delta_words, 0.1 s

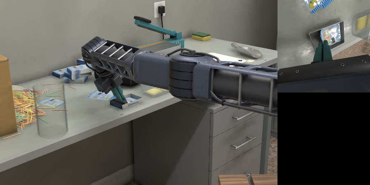R -85 613 1613, 33 89 31, 65 -45 61, 2. Camera 648, -1 35 94, 100 3 0

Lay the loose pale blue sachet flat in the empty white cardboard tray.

R left 1 down 6 open 11
